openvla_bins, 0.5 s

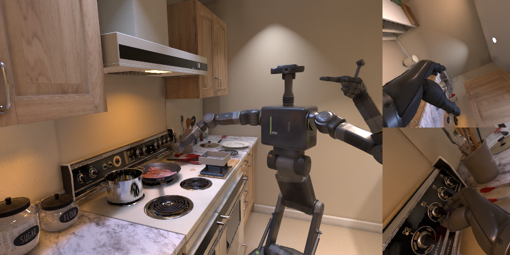R -225 144 1912, -90 15 42, 40 -17 90, 8, tips 15 31 124, 16 64 125, 6 44 74, -10 40 66, -21 39 59. L 528 -177 877, -98 -11 -18, -15 -26 95, 96, tips 15 12 123, 21 -106 124, 4 -106 125, -13 -107 122, -28 -104 102. Base. Camera 567, -4 -99 -16

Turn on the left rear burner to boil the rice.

127 128 129 128 128 128 9 128 126 129 128 127 129 128 128 129 128 128 128 128 128 128 128 128 128 128 128 128 255 128 128 128 128 128 128 128 128 128 128 128 128 128 128 128 128 128 128
